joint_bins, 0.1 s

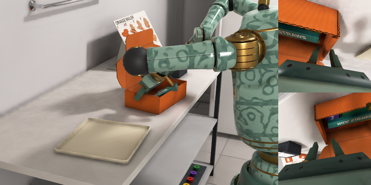R joints 120 31 -119 128 76 -85 133, 506 -115 114, 59 1 -81, 0 100 1, 45. L joints 97 36 -104 121 68 -95 125, 530 124 63, 59 1 -81, -2 100 -1, 34. Torso joints 234. Base. Camera -284 1415 632, 50 -79 -34, -84 -54 1

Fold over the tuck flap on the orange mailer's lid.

128 128 128 128 128 128 128 104 128 128 128 128 128 128 128 79 128 128 128 128
